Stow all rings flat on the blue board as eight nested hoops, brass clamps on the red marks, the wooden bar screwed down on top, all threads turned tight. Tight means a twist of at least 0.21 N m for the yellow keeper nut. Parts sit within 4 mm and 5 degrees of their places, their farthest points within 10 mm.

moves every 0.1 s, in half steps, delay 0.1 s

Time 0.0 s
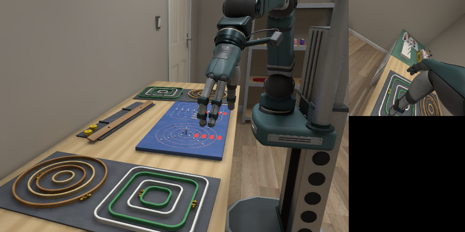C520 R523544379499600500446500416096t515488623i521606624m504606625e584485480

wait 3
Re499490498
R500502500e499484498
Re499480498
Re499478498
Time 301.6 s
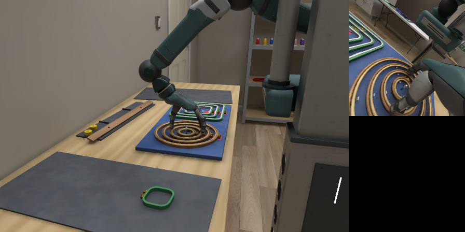C520 R509588468504600509597498477096t516493624i521605624m506605627e546479459

R502450499t500496500m499502499
R500464500
R500480500t500499500
R500494500
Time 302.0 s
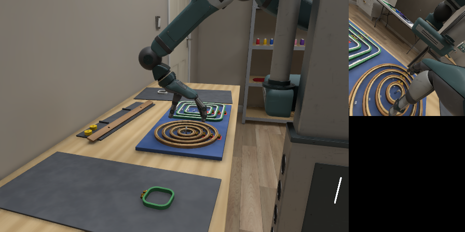C520 R510578468504600509597498477096t515489623i521605624m505606626e550473459

hold
hold
hold
R500508500t500501500m500499500
R500516500
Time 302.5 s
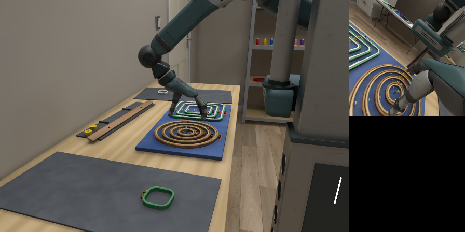C520 R510577468504600509597498477096t515488623i521605624m504606625e550473459

R500520500
R500522500
R500522500
R500522500
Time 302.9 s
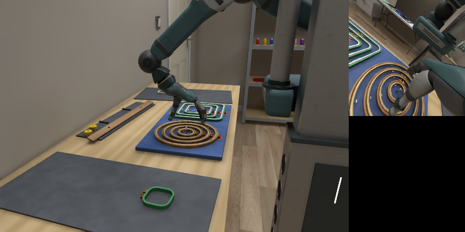C520 R509581468504600509597498477096t515489623i521605624m504606625e549475459

R503522501
R501522502
R500522500
R500522500
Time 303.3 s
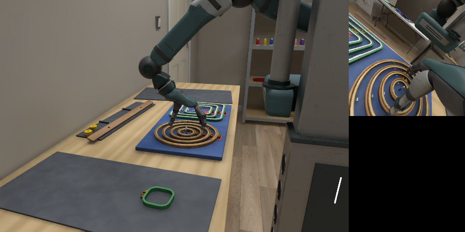C520 R509586468504600509597498477096t515489623i521605624m504606625e547478459

R500520500
R500516500
R500510500
hold
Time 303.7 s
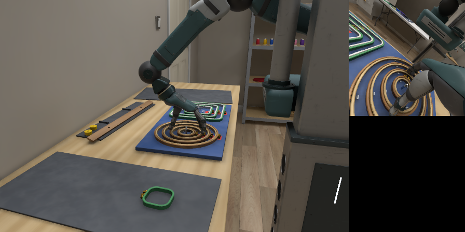C520 R509590468504600509597498477096t515489623i521605624m505606625e546481459

hold
R501506497503502501500
R501506497504506500500
R501506497506508500500m500498501
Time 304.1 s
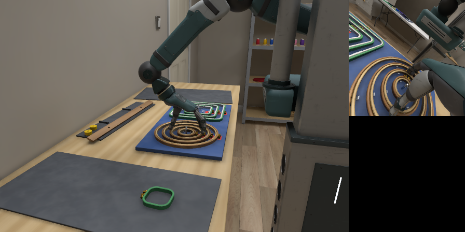C520 R509590468505599510597498476096t515488623i521605624m504606625e546481459

R500506496508508499500
R500506496508508499500t501501500m499498501
R499506496508510499500m498498501
R499506498508510499500t501502500
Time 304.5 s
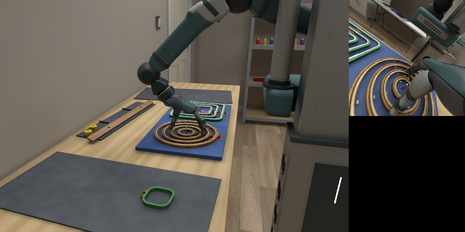C520 R510590468507599514596497471096t515488622i521605624m506606625e545482459

R499506498506508500500t501501500m497498501
Rt501499499
R500504500t500495498
R500492500m496498501
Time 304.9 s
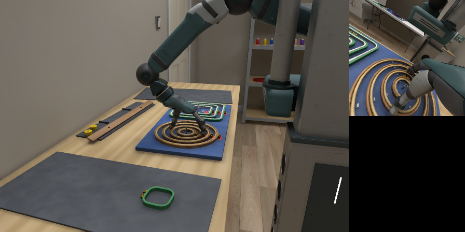C520 R509590468509598517594497467096t515488622i521605624m505606625e545483459

R500482500t500507501i500493501m498492501
R502480499497496503500t500516503i500485501m500488500
R502484499491488505500i500486500m502490499
R503492501488484507500t500512503i500489500m501489500
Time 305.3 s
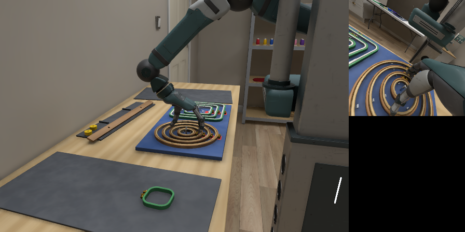C520 R509587468508598517595498468091t515492622i521597626m503599626e546481459

R501498502487484505500t500513501i500488500m501488500
R501498502491490504500t500506499i500489500m500488500
R500502500496496501500t500500498i500495500m500494500
R502508499t500507499i500497500m500495500
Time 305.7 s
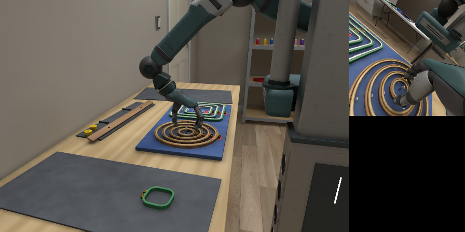C520 R509586468503600508598499478058t515508625i521580625m504583625e547478459

R500516500t500502500i500497500m500499500
R500520500t500509499i500492499m500496499
R500520500t500501500i500499500m500499500
Rt500507500i500498500m500497500
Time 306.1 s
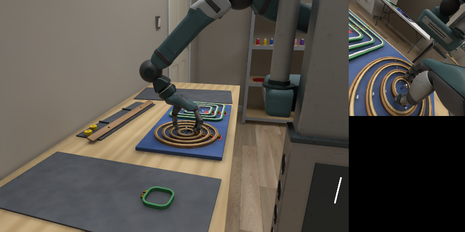C520 R510589468503600508598499478048t515514624i521574625m504580624e546479459

Rt500508500i500498500m500496501
R499510498t500508499
Rt500505499i500497499
Rt500503500i500499500
Rt500502500i500501500
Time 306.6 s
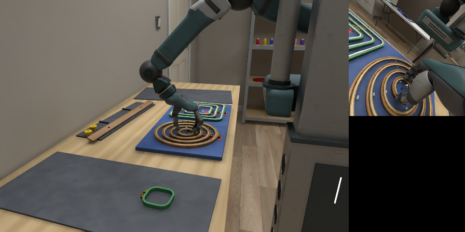C520 R510589468504600508598498478044t515515624i521572625m504577624e546480459

Rt500501500i500502501m500499501
R499510496504504500500t500500499i500502500
R499510496506506500500
R498510494508508499500t501500500i500501500
R498510494508508499500
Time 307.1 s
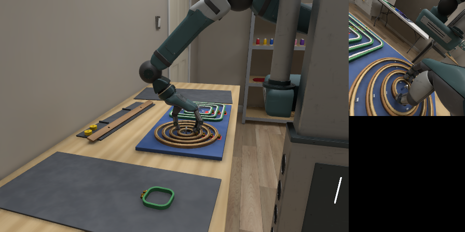C520 R510589468505599510597498476046t515515624i521574625m504577624e546481459

R498510494509508501500
R496510495509510501500i500503500m500501501
R496510495509508501500
R498508494508508499500i500499500m500500502
